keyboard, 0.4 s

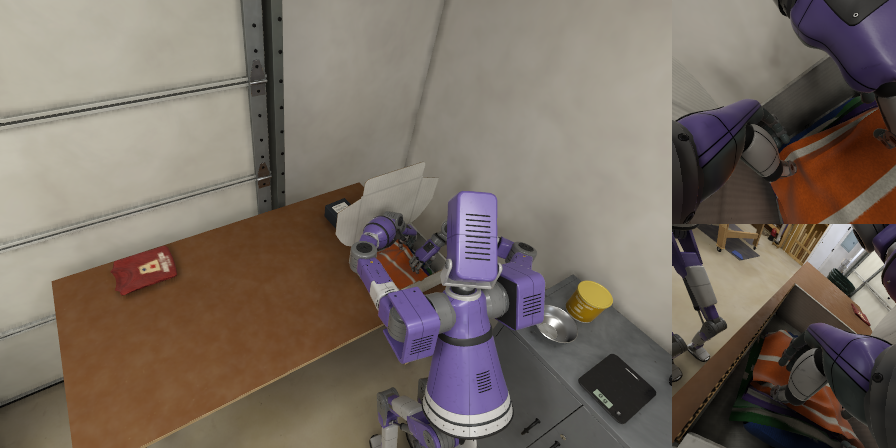R 472 1316 1088, -1 100 0, -86 0 -51, 33, tips 15 23 124, 21 71 125, 4 71 125, -13 71 122. L 418 1316 1218, 0 100 0, -86 0 -51, 30, tips 15 -23 124, 21 -69 125, 4 -69 125, -13 -68 121. Base. Camera 1390, 5 70 71, 100 -8 0

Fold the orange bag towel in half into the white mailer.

R> d1 r17 x2 L> d1 r17 s1 x2 thumb 0 -1 0 middle 0 1 0
